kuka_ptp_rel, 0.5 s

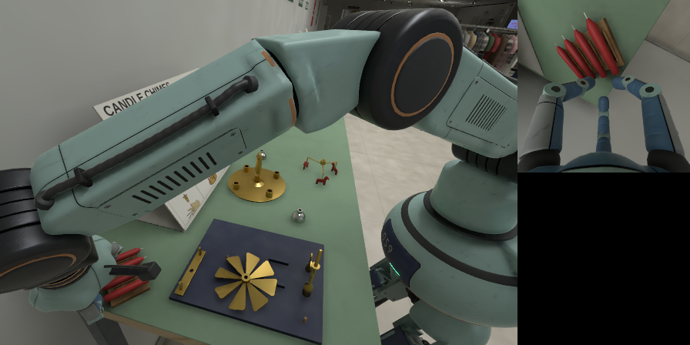R joints -22 59 51 -33 61 -29, 677 163 40, 26 -36 -90, 44 87 -22, 29, tips 0 -23 147, 19 11 146, -20 11 146. Torso joints 282. Base. Camera 440 390 423, -5 -84 -55, -100 1 8

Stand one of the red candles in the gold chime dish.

PTP_REL {A1 0.50, A2 -4.08, A3 9.29, A4 -1.75, A5 -4.59, A6 2.93}
GRIP(29.7)
